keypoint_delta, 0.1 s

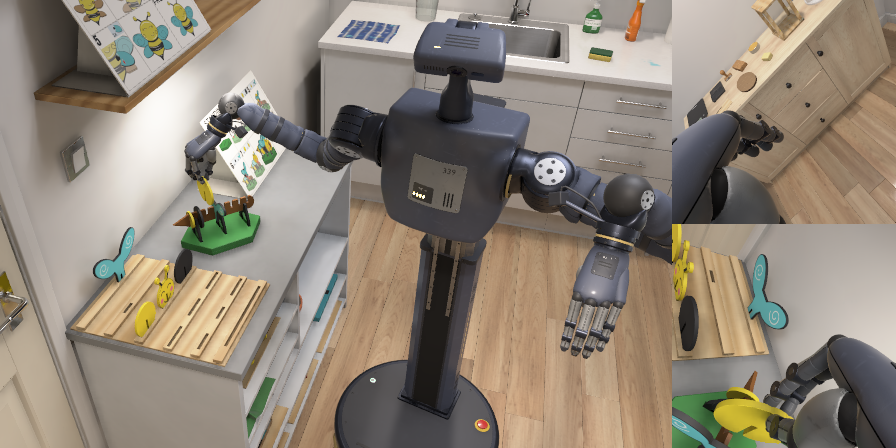R -363 1000 1553, -4 100 1, -85 -3 -53, 2, tips 15 37 124, 25 52 126, 6 55 125, -10 42 56, -22 42 51. L 411 766 761, 0 100 0, 46 0 89, 96, tips 15 12 123, 21 -106 124, 4 -106 125, -13 -107 122, -28 -104 102. Base. Camera 1223, 1 60 80, 100 -2 0

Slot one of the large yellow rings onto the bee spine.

R500516501496500498504500503t501512496i497494497m500495498r500500500l501500501 L500500499 B500500500
